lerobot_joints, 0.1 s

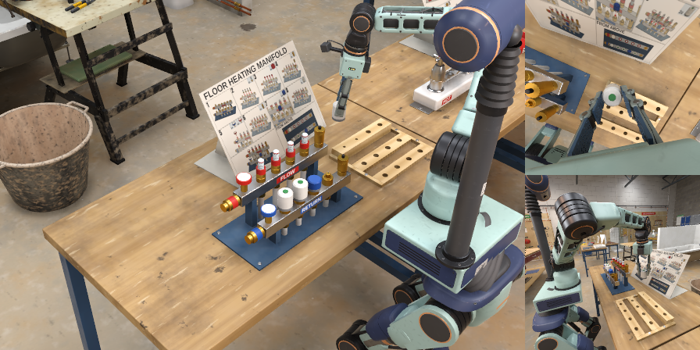R joints 76 60 95 108 -61 76 -8, 486 -113 186, 13 8 -99, 64 -77 2, 39. Torso joints 322. Base. Camera -572 1210 1253, 57 -54 -62, -69 -72 0
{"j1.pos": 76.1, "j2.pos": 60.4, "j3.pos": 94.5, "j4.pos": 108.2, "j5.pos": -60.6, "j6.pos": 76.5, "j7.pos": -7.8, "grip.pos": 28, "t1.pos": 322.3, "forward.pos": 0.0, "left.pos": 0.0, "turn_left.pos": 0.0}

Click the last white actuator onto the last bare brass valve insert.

{"j1.pos": 78.1, "j2.pos": 58.9, "j3.pos": 100.2, "j4.pos": 115.2, "j5.pos": -57.0, "j6.pos": 77.0, "j7.pos": -6.7, "grip.pos": 21, "t1.pos": 323.7, "forward.pos": 0.0, "left.pos": 0.1, "turn_left.pos": 0.0}
